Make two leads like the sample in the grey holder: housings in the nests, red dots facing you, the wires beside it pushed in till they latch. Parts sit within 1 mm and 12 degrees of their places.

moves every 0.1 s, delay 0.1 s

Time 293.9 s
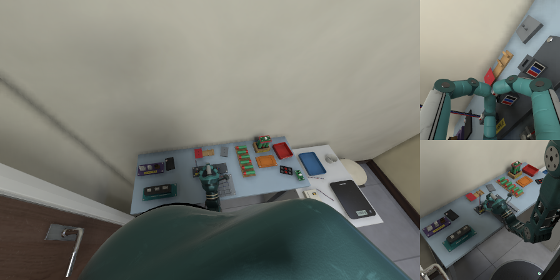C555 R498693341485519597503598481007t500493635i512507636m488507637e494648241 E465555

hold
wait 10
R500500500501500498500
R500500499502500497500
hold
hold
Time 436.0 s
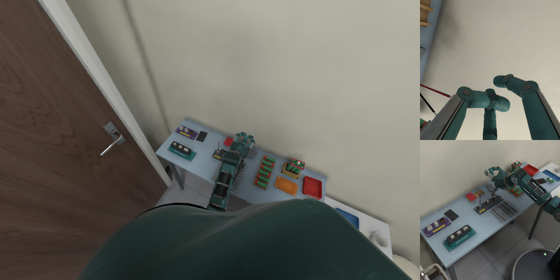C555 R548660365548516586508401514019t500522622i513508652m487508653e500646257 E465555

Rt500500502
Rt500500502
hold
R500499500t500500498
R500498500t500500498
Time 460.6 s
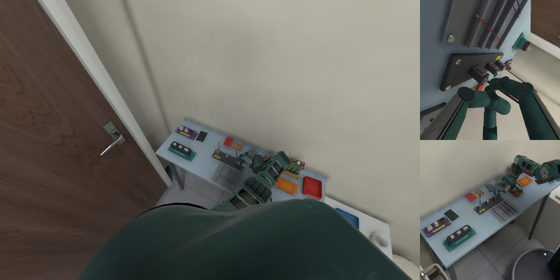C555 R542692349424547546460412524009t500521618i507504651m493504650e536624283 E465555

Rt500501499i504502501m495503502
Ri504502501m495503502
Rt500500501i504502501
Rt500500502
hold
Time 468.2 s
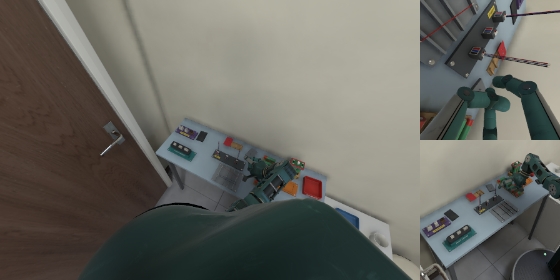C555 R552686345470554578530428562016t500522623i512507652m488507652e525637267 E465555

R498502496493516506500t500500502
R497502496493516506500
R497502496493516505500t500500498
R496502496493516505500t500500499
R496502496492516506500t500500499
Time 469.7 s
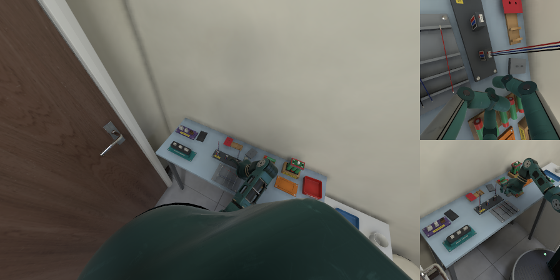C555 R546690338513583553594472521016t500523623i512507652m488507652e512644261 E465555

R491503496494515508500
R490502496494515509500t500500498
R490502496493515509500t500500498
R490501497493515509500
R490501498493515509500
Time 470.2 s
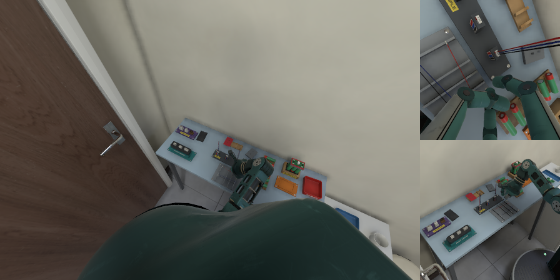C555 R541692335512591538599488496016t500522622i512507652m488507652e510644261 E465555

R490500498493515509500t500500502
R489499499493515509500
R488499500493515509500
R487500502493515509500t500500498
R487501504492514509500t500500498
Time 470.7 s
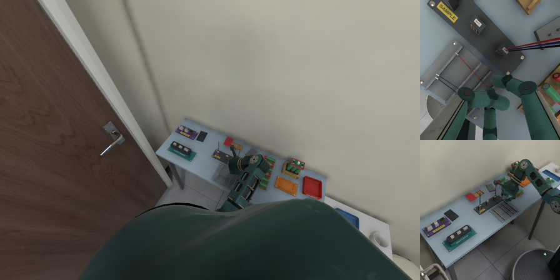C555 R535692334505597523595503468016t500522624i512507652m488507652e510644262 E465555

R485502506492514509500
R484502508493513508500
R485504509493512507500t500500502
R486505510494510506500
R490508508496507504500
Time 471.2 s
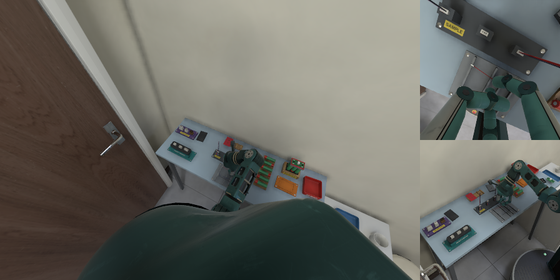C555 R526694338494599509583510445016t500522623i512507652m488507652e510642267 E465555

R494511505498504502500t500500498
R497509501t500500498
hold
Rt500500501
R500500500
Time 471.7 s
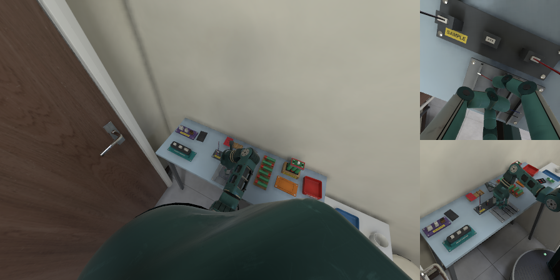C555 R524697339492599506580510441016t500522622i512507652m488507652e510642268 E465555

Rt500500502i499499501m501499501
hold
Rt500500498
Rt500500499
Rt500500499
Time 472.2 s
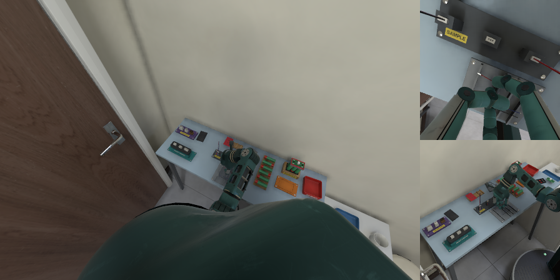C555 R524697339492599506580510441015t500522624i511506653m489506653e510642268 E465555

hold
Rt500500501
Rt500500502
hold
Rt500500498
Rt500500499
Rt500500499
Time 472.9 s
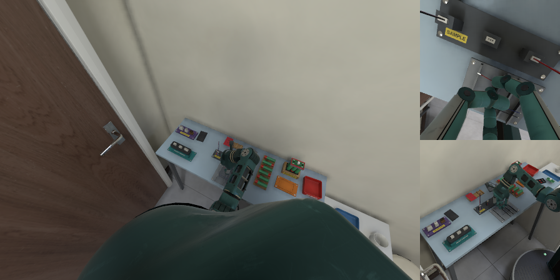C555 R524697339492599506580510441015t500522623i511506653m489506653e510642268 E465555

hold
Rt500500501
R500501500
R501504501500501500500
R501505501t500500498
R500505501t500500499
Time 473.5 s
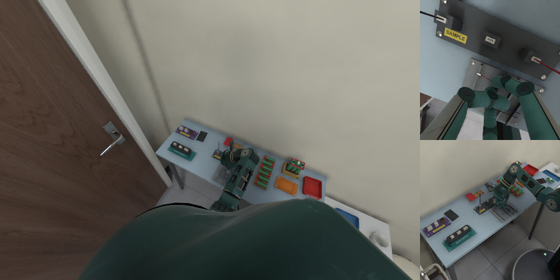C555 R524698339492599506580510440014t500522624i511506653m489506653e510642268 E465555

R500505500t500500499
R500504500
R500504500t500500501
R500505500t500500502
hold
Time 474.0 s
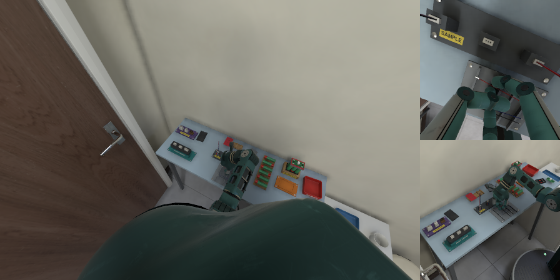C555 R524701340492599506579510440014t500522623i510506653m490506653e510642268 E465555

Rt500500499
Ri501501500m499501500
Ri501501499
Ri502501499
Rt500500501i502501500m498501500
Ri501500501
R499502500i499500501m497502501
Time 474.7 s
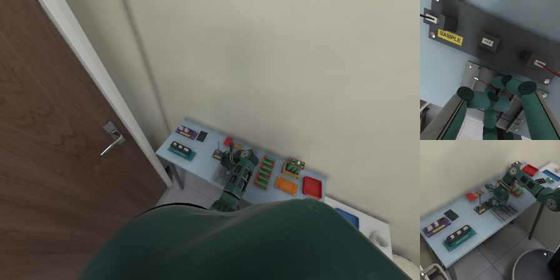C555 R524701340492599507579510440015t500522624i511507652m490506652e510642268 E465555

Rt500500498i497498500
Rt500500499i497498500m500500501
R499503499t500500499m502499500
Ri500500501m503498500
Rt500500501i502501502m503498500
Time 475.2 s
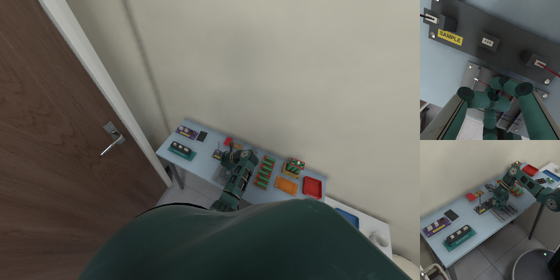C555 R524701340492599507579510440012t500523622i508504652m490506651e510642269 E465555

Ri505503503
hold
hold
R500502500t500500499i504502501m496502501
hold
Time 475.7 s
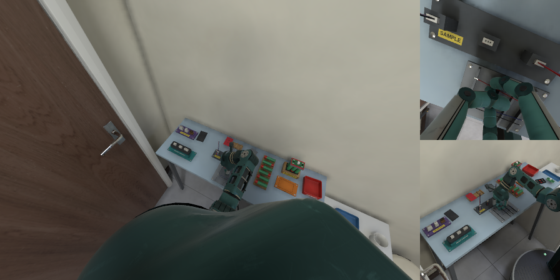C555 R524701340492599507579510440011t500522623i508505652m492505652e510642269 E465555

Rt500499500i503502500m495503501
Ri504503501m494503502
Rt500499500i505503502m494504503
Ri506503503m495503503
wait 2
Rt500501498i495497498m507496497
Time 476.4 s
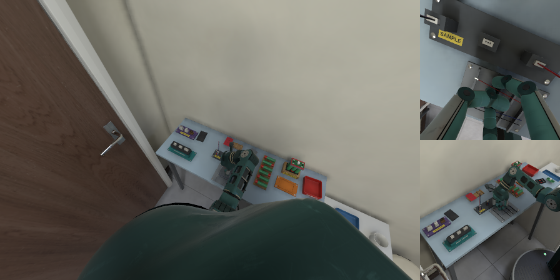C555 R524701340492599507579510440015t500521623i511506652m489506652e510642269 E465555

Ri493496496m507496496
hold
hold
Rt500500502i497499499
Rt500500501
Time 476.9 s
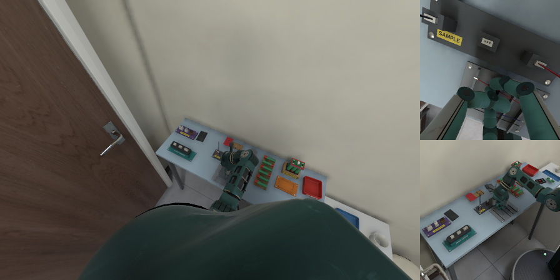C555 R524702340492599506579510440009t500522621i508504650m493504650e510642268 E465555

Rt500499499
Rt500499500
Rt500499499
Rt500500499
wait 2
Rt500501498i494497497m505497497
Rt500501499i493496496m506497497
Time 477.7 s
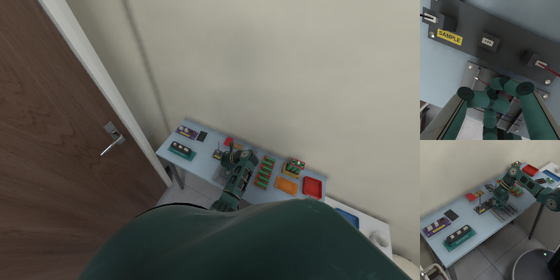C555 R524702340492599506579510440009t500522620i508504650m493504650e510642268 E465555

hold
Rm506496496
Rt500499499
Rt500499500
hold
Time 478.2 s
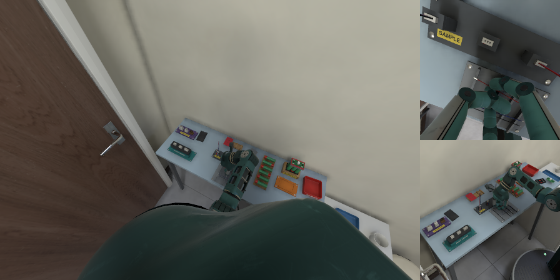C555 R524702340492599506579510440008t500522619i507504650m494504649e510642268 E465555

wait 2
Rt500501498i503502500m496502500
Rt500501499m497502500
Rm497502500
Rt500500501i503502500m495503501
Rt500500502i502501500m497502501
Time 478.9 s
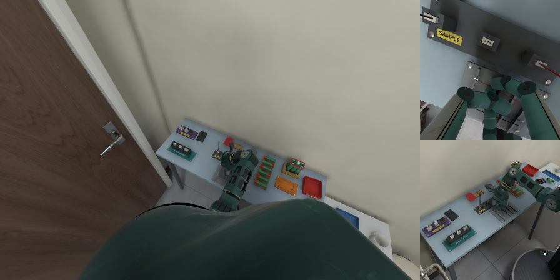C555 R524702340492599506579510440013t500523618i509505650m490506649e510642268 E465555

Rt500500501m499501501
Rt500499499m501500501
Rt500499500i500500501m502499501
R500500500t500499499i499500500m502499500
Rt500500498m502499500
Rm500500501
Rm498501501
Rt500500501i497498500m503498500
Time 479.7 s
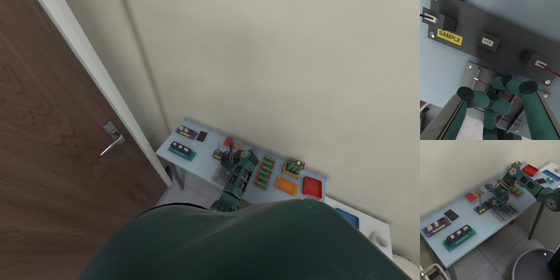C555 R524701340492599506579510440013t500522617i510506650m491505651e510642268 E465555

Rm505497498
Rt500500502i496498500
Rt500500502i496497499
Ri495497498
Rt500500499i494497497
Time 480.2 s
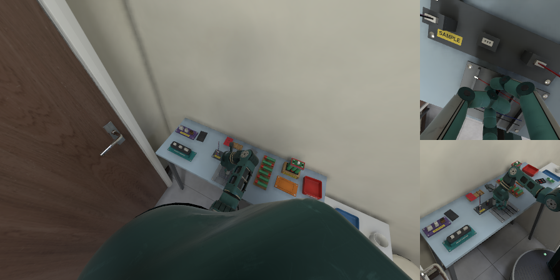C555 R524701340492599506579510440009t500522620i508504651m493504650e510642268 E465555

Ri493496496
hold
Rt500500498
hold
hold
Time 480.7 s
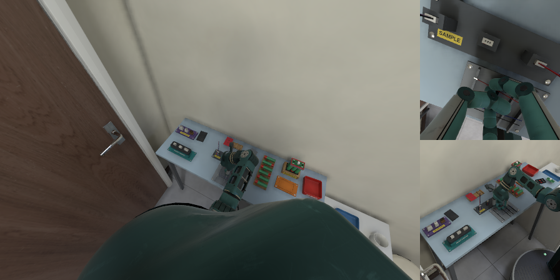C555 R524701340492599506579510440009t500522617i506504650m493504650e510642268 E465555

R499493500500499500500i497498498
R498486499501498498500t500500501
R496485498503496494500t500500502
R494489497504494490500t500500501m503498499
R494491497505492487500t500500499
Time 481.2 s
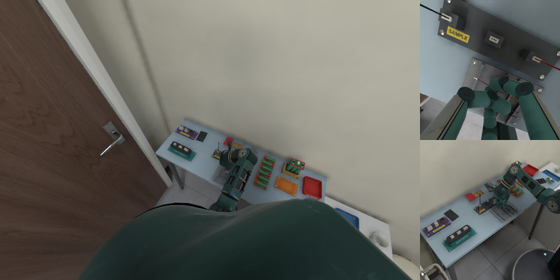C555 R523696339500600510583506445009t500522618i507504650m492504651e507643265 E465555

R494491498505491486500t500499500
R495493499505490486500
R497495499505490486500
R498497500505490486500
R498498501505490486500
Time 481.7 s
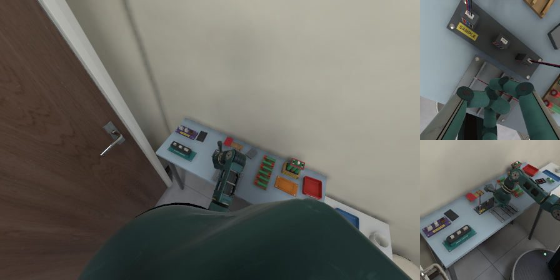C555 R521693339521596520591489459008t500521618i507504650m492504651e502645260 E465555

R498500502506491485500
R499501503506491485500
R500501503505490486500
R500500503505490486500
R500500503505490486500
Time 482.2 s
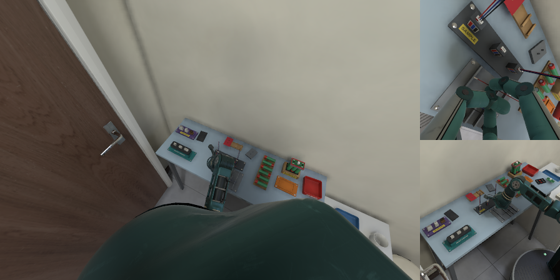C555 R521692341542583537590465475008t500521618i506504650m492504651e497647252 E465555

R501498503505490485500
R501497503504490485500
R500496503503490486500
R500495504503490486500
R501494505504490485500
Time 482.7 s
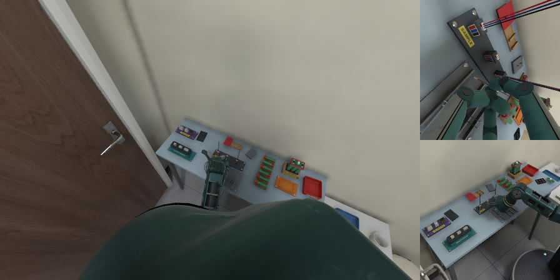C555 R522690343554566552581443489008t500521618i506504650m492504651e495648246 E465555

R501494504503490485500
R500494503503490485500
R501494504504490485500
R501495504503490486500
R501495504503490486500
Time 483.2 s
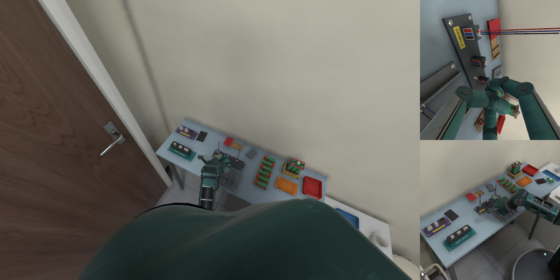C555 R523686346559546566563423498008t500521618i506504650m492504651e494648241 E465555

R501496504503490485500
R501497505503490485500
R501498506503490485500
R501500506503490485500
R502502507502490485500
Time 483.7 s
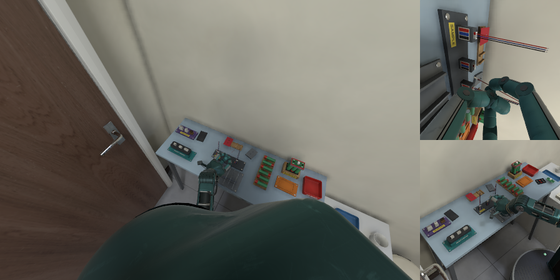C555 R523684349555526579539408503008t500521618i506504650m492504651e494648238 E465555

R502502506502491486500
R502503506502492488500
R504505508502494490500
R505506510501496493500
R506506511500498497500
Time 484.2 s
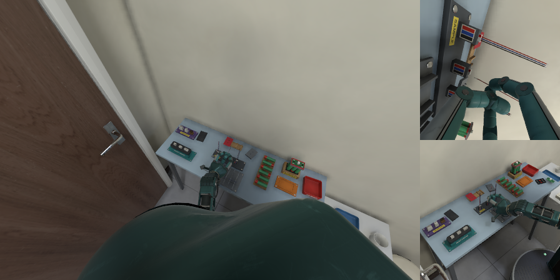C555 R525686354548512587518402504008t500521618i506504650m492504651e494648240 E465555

R506504511500499499500
R504502506
R501501502
hold
hold
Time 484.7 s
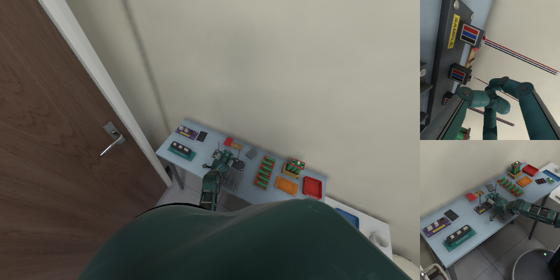C555 R526687357547512587517402504008t500521618i506504650m492504651e494648243 E465555

hold
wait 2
R500501499
R499502499
hold
hold
